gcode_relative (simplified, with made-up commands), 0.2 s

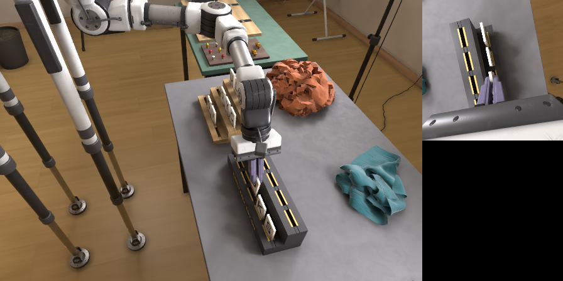R 527 -555 111, -3 -31 -95, -99 11 0, 5. Base. Camera 270 -933 710, 24 65 -72, 94 -34 0

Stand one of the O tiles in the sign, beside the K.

G91 G1 X-0.6 Y-3.2 Z-10.6 A0.0 B0.0 C0.0 S0.0
